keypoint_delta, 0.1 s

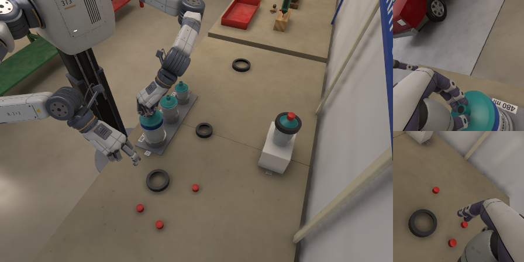R -242 638 421, 0 100 0, 92 0 -40, 96, tips 15 -10 124, 24 104 125, 6 105 126, -9 40 66, -21 39 59. L -174 650 612, -4 100 0, 89 4 45, 9, tips 15 -35 124, 24 -60 126, 7 -58 125, -10 -43 56, -22 -42 51. Base. Camera 1731, 0 78 63, 100 1 0

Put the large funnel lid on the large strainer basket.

R500500500t500500500i500501500m500500500r500500500l500500500 L499505500492500496508500504t503483494i498510496m500506497r500501500l501500500 B500500500
